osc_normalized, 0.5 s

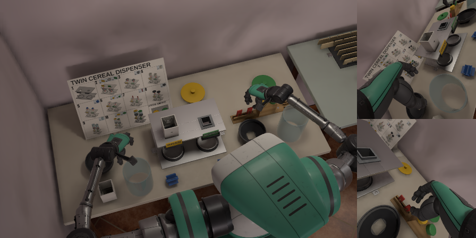R 542 -238 914, 3 6 -100, 93 38 5, 15, tips 15 32 124, 24 61 125, 7 62 125, -10 40 66, -21 39 59. L 432 337 989, 2 0 -100, -83 56 -2, 74, tips 15 -3 124, 23 -91 125, 6 -91 125, -10 -41 66, -21 -39 60. Base. Camera -319 304 2464, 49 -12 -86, -27 -96 -2

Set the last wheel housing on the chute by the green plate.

[0.000, 0.000, 0.000, 0.000, 0.000, 0.000, 0.69, 0.000, 0.000, 0.000, 0.000, 0.000, 0.000, 0.000, 0.000, 0.000, 0.000, 0.000, 0.000, 0.000, 0.000, 0.000, -0.233, 0.506, -0.342, -0.009, 0.010, 0.559, -0.54, 0.000, 0.000, 0.000, 0.000, 0.000, 0.000, 0.000, 0.000, 0.000, 0.000, 0.000, 0.000, 0.000, 0.000, 0.000, 0.000, 0.000, 0.000]
